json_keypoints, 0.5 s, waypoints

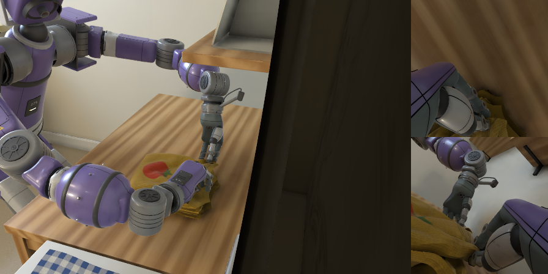R 657 -84 77, 9 66 -75, 11 74 67, 0, tips 16 38 125, 22 53 126, 8 51 126, -13 47 122. L 640 42 70, 17 -87 -47, 5 -47 88, 0, tips 14 -37 125, 22 -50 126, 5 -50 127, -13 -47 121. Base. Camera 921 -706 592, -32 81 -49, 92 39 3
{"right": {"points": [645.7, -162.9, 166.1, 655.9, -91.1, 69.9, 658.2, -76.4, 83.2], "thumb": [16.4, 38.5, 125.2], "index": [21.8, 52.9, 126.4], "middle": [8.4, 51.1, 126.1], "ring": [-12.7, 46.8, 121.8]}, "left": {"points": [620.0, 145.8, 125.8, 640.8, 37.0, 78.7, 639.9, 46.3, 61.0], "thumb": [13.7, -37.0, 125.2], "index": [21.8, -50.2, 125.6], "middle": [4.8, -50.4, 127.2], "ring": [-12.7, -46.8, 121.4]}, "base": [0.0, 0.0, 0.000]}

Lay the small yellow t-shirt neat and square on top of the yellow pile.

{"right": {"points": [639.1, -175.9, 163.4, 657.8, -104.2, 68.5, 661.6, -90.0, 82.0], "thumb": [19.9, 78.8, 103.4], "index": [18.4, 26.7, 113.3], "middle": [4.6, 38.4, 118.9], "ring": [-12.7, 46.7, 121.8]}, "left": {"thumb": [20.2, -77.9, 102.6], "index": [18.0, -26.2, 112.9], "middle": [5.6, -34.7, 118.2], "ring": [-12.6, -46.9, 121.1]}}
